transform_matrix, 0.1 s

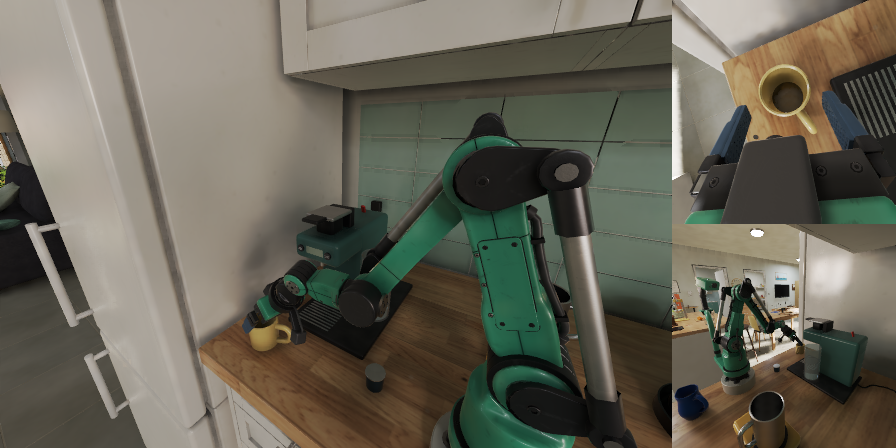R 390 -4 85, 63 -13 -76, -19 -98 0, 76. Camera 52 263 427, 52 -78 -35, -83 -56 0
matrix: 0.749 -0.194 0.633 0.390 -0.148 -0.981 -0.126 -0.004 0.646 0.000 -0.764 0.085; gripper: 0.076

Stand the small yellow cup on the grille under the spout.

matrix: 0.752 -0.194 0.630 0.390 -0.149 -0.981 -0.124 -0.004 0.642 0.000 -0.767 0.084
